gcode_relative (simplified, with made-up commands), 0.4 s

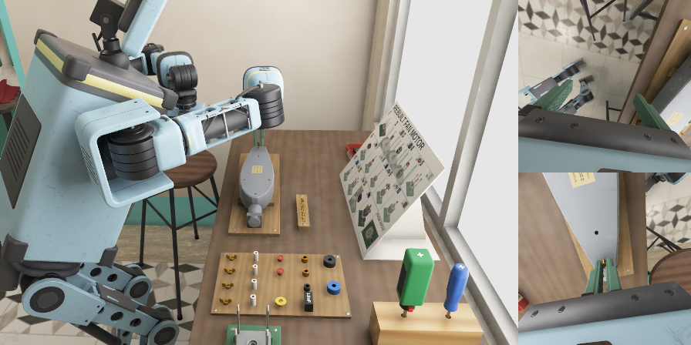R 562 32 91, -2 -1 -100, -81 59 1, 8. L 343 99 125, 0 1 -100, 81 -59 0, 110. Base. Camera -166 -1051 716, 49 72 -49, 83 -56 0

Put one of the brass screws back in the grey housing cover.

T1 G91 G1 X0.6 Y-0.7 Z-10.5 A0.0 B0.0 C0.0 S0.0
T2 G91 G1 X0.0 Y0.0 Z0.0 A0.0 B0.0 C0.0 S110.0
